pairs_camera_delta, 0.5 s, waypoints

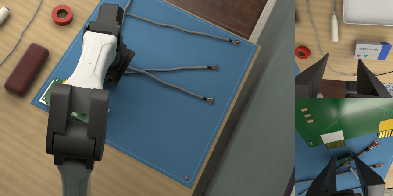R -117 -46 1053, -1 18 98, -88 -47 8, 46. L -420 -308 1027, -1 31 95, -80 -57 18, 75. Camera 989, 7 -35 -93

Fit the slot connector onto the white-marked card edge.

R: position x=+2 y=-2 z=+1 rotation rx=-0.8 ry=-1.4 rz=-6.1 grip=-1
